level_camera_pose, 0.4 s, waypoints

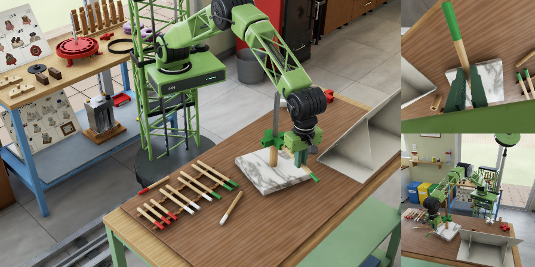R 284 1008 1215, 0 100 1, -90 0 -43, 11. Base. Camera 1972, -2 58 81, 100 4 0
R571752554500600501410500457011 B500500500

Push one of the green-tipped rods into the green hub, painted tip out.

R570752556500600501410500457000
